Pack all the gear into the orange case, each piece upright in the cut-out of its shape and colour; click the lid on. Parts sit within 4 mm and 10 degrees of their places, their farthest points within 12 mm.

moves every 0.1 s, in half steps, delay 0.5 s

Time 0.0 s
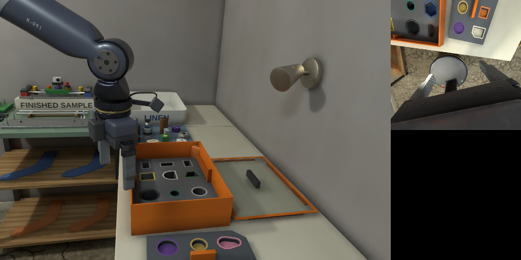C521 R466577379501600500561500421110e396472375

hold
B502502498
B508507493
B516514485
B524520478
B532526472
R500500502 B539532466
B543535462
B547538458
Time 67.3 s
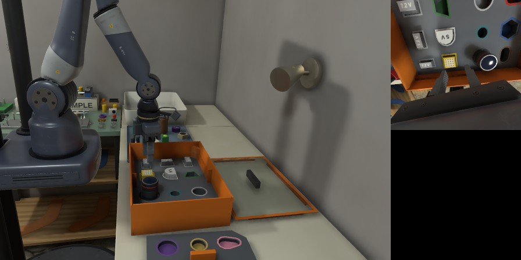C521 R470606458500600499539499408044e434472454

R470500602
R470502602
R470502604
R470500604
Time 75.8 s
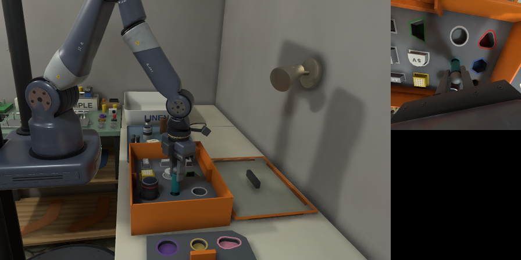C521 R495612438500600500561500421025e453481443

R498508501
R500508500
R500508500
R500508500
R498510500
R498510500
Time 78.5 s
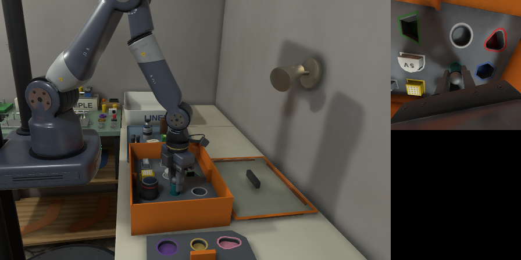C521 R495621438500600500561500421034e460487442

R490444524500498500500
R482464549500496500500
R474480572500496500519
R467490589500494500500
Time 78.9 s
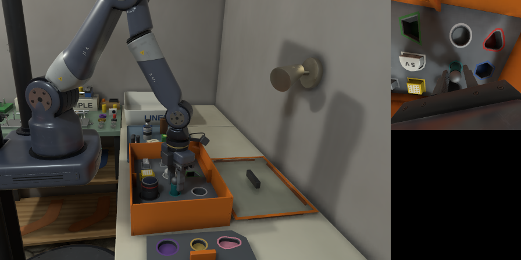C521 R495619438500600500561500421036e458485443

R464494594502494500500
R464494596502494500500
R463494598500494500500
R463494600500494500500
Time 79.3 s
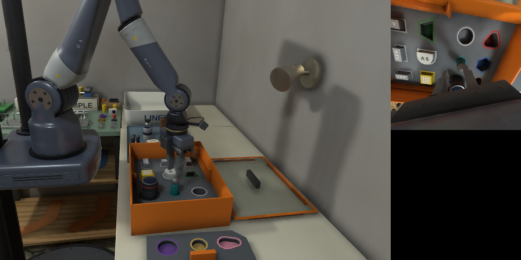C521 R493609444500600500562500422036e449479447

R463496598502494500500
R464496594502494500500
R463498598502492500500
R465500598502492500500
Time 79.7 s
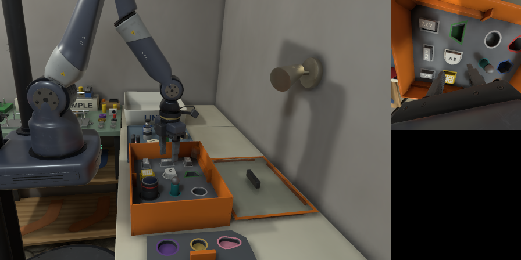C521 R486607464500600500566500425055e444476457

R465502598502494500500
R465504598502494500500
R465506598502494500500
R465510596501494502500
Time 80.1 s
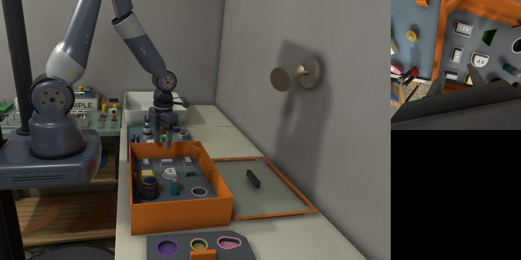C521 R478606486501600499569499428055e439476467

R465512596502494500500
R465514596500494500500
R464514596500494500500
R464514596502494500500
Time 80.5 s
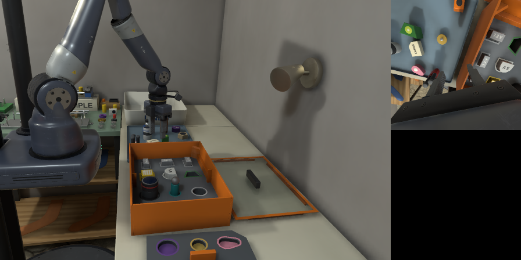C521 R471606508501600500573499431055e436477478

R467512591502494500500
R471512581502494500500
R476512564
R483512541502496500500
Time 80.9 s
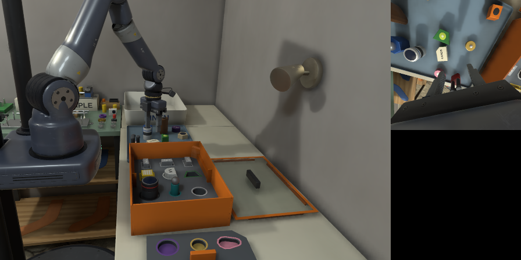C521 R463609529500600499576499435055e434482490

R490510522
R495508511
R499504506
hold
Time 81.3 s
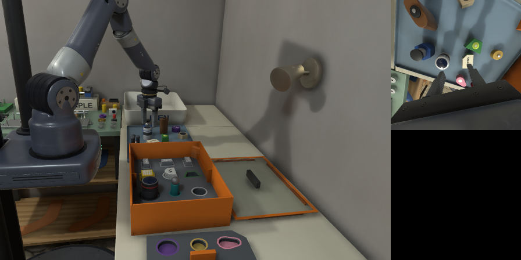C521 R456612549500600500579500438055e431488502

hold
hold
hold
hold
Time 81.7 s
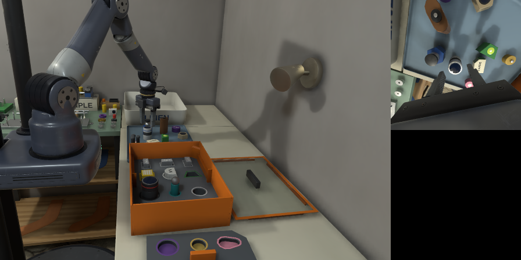C521 R454614556500600500580500440055e430492507

R501498496
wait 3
R499510498
R499520498
R499530498
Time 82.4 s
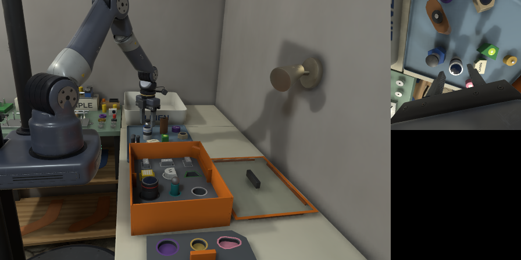C521 R454615556500600500580500440055e430492507

R500534498
R500528498
R500518498
R499508498
hold
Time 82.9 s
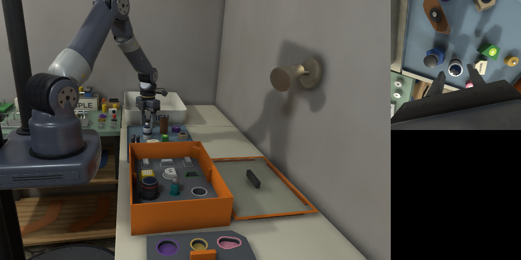C521 R454617556500600500580500440055e431493508

hold
R500498500500500500471
hold
hold
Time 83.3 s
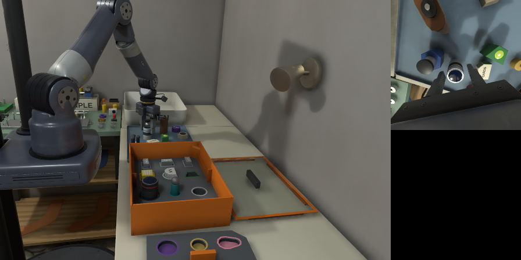C521 R454623556500600500580500440055e432497511

hold
hold
hold
hold
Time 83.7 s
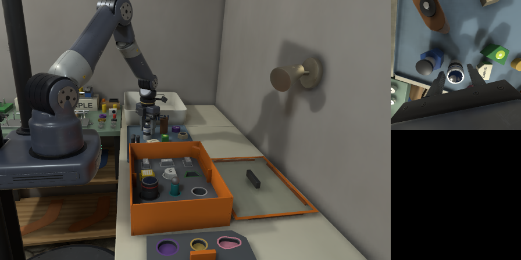C521 R454624556500600500580500440055e432497511

hold
hold
hold
R499496498
R499484498
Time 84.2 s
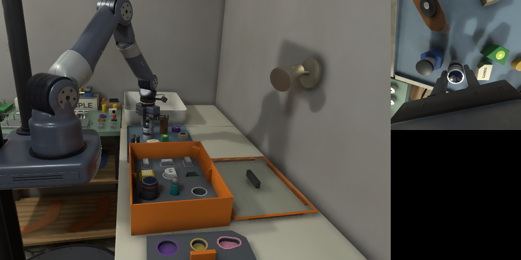C521 R454624556500600500580500440037e432497511

R501468494
R512454478
R523446458
R533450436
R543458418
R547462411
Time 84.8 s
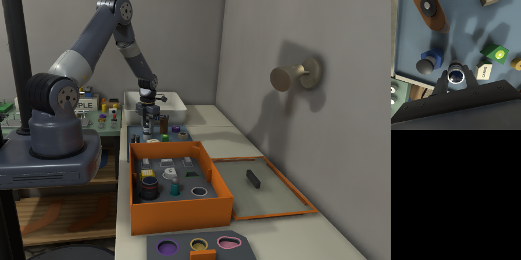C521 R454622556500600500580500440037e432496511

R547462411
R547462411
R547464413
R550464409
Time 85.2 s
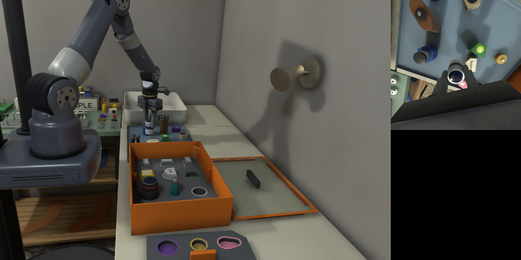C521 R458612548500600500580500440037e432488501

R550464409
R548468409
R548474409
R550484409
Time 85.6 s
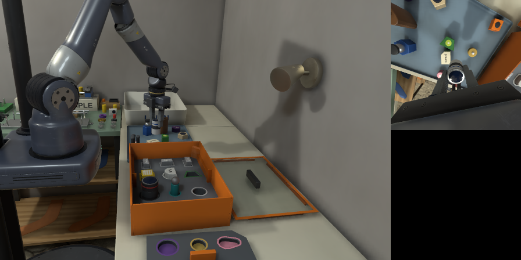C521 R469604529500600501580501440037e434481487

R550496407
R550512407
R551522405
R550526409
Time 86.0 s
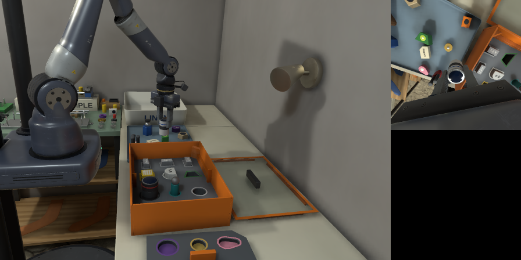C521 R479597509500600501580500440037e435476474

R550528409500500500500
R550528409
R549528411
R550528409
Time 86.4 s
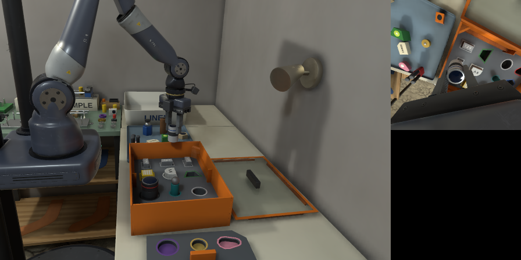C521 R490596489500600501580500440037e438475466

R550528409
R545528419
R538528431
R526526453
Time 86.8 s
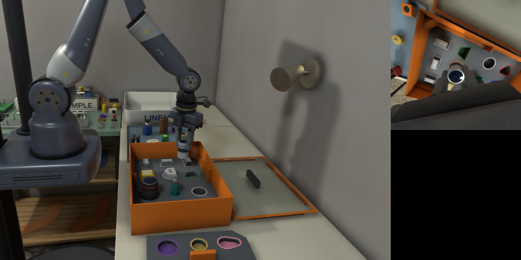C521 R500602469500600501580501440037e448479458

R512522476
R505518489
R501510494
R500504498
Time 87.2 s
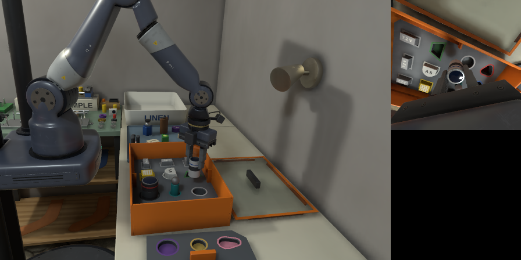C521 R510609449500600501580501440037e458485449

hold
hold
hold
hold
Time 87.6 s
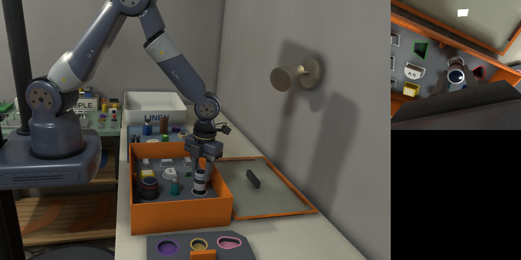C521 R514614442500600500580500440037e463489445

hold
R498498501
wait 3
R498500500
R498502501
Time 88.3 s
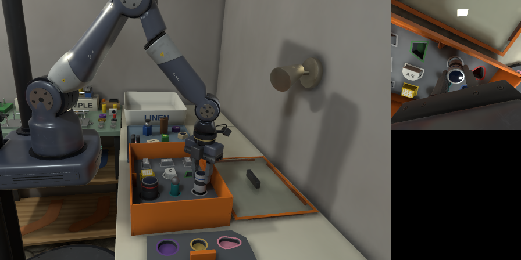C521 R514615442500600500580500440037e463490445

R496506501
R498508501
R498508500
R498508500
R498508500
R498508500
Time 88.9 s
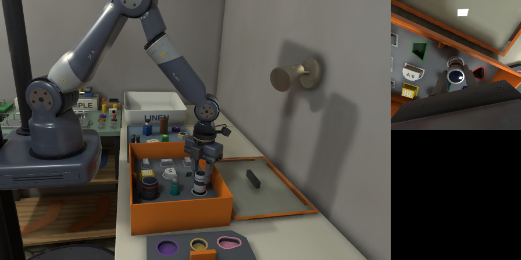C521 R514615442500600500580500440037e463490445

R498508500
R498508500
R498506500
R498506500
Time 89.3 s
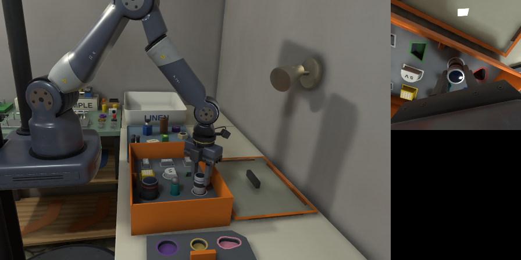C521 R514617442500600500580500440037e465491445

R498508500
R500510500
R500508500
R498506500
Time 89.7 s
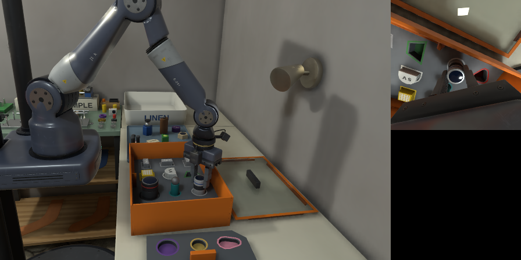C521 R514620443500600500580500440037e466492445

R498506500
R498506500
hold
hold
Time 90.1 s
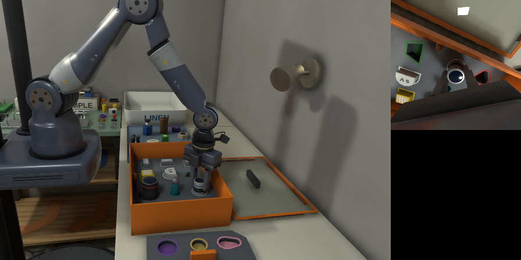C521 R514622442500600500580500440037e467493445

R498500500500500500511
hold
hold
hold
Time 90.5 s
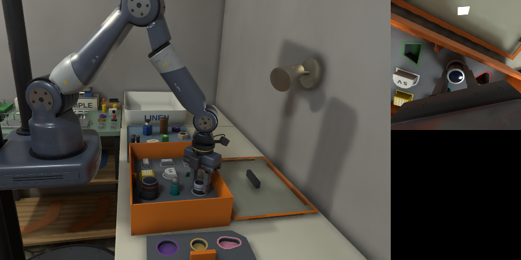C521 R514624443500600500580500440037e468494445

R500496500
R500482500
R498466501
R496450509
